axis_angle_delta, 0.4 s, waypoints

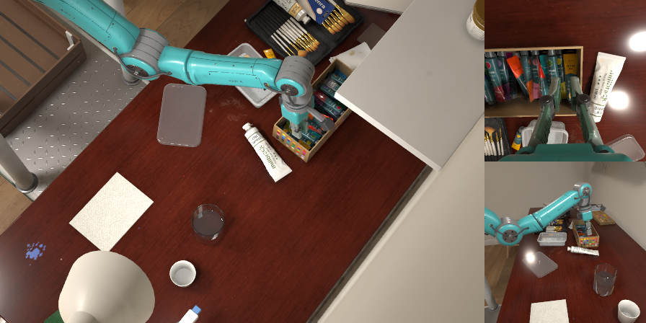R 995 234 90, 20 -1 -98, -2 -100 0, 13. Camera 1281 -429 1692, -20 29 -93, 78 63 3

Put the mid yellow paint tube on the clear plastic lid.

position: 0.2 -0.1 -2.9; rotation: 0.70 -0.31 -0.64 0.8
